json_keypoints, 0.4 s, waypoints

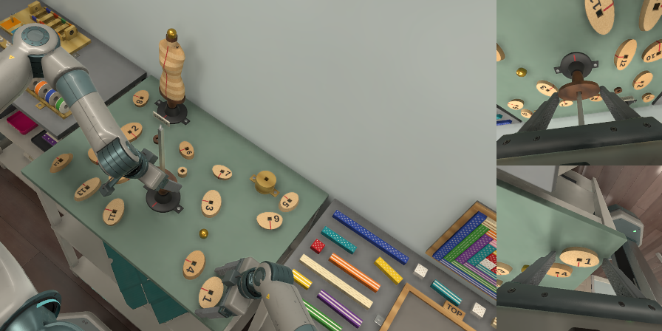R 428 -281 17, -14 49 -86, -96 -27 0, 110. L 558 8 112, 51 0 -86, -1 100 0, 96. Base. Camera 51 -503 1199, 52 27 -81, 60 -79 13
{"right": {"points": [444.3, -340.5, 120.3, 490.2, -263.6, 17.3, 365.1, -298.9, 17.2]}, "left": {"points": [496.8, 7.9, 214.6, 557.8, 66.7, 111.6, 558.8, -49.7, 111.5]}, "base": [0.0, 0.0, 0.000]}

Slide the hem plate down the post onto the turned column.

{"right": {"points": [444.1, -340.8, 120.4, 490.0, -263.9, 17.4, 364.9, -299.2, 17.4]}, "left": {"points": [496.2, 8.2, 205.3, 558.2, 65.2, 102.8, 558.5, -47.8, 102.5]}, "base": [-0.6, 0.0, 0.000]}
